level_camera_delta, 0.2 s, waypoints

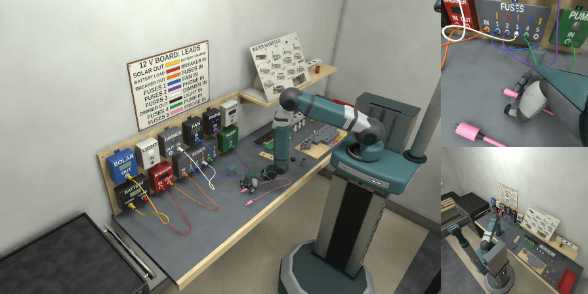R 121 1114 1203, -43 83 -36, -58 5 81, 5, tips 18 31 107, 19 59 107, 6 44 74. Base. Camera 1951, 0 57 82, 100 0 0

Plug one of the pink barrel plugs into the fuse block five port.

R501503498500500499495t502514493i502490494m500500497 B500500501
